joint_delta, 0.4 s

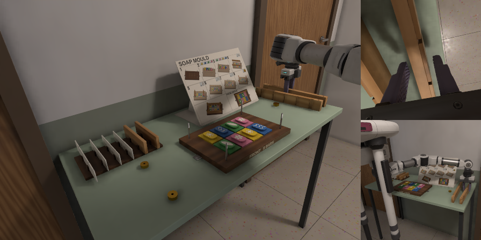R joints 15 93 101 59 81 81 -73, 710 -464 42, -1 -1 -100, -2 -100 1, 36. Torso joints 640. Base. Camera 169 652 445, 73 -53 -44, -61 -79 -7

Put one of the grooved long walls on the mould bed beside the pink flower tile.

R500500500500500499500472 B500500500
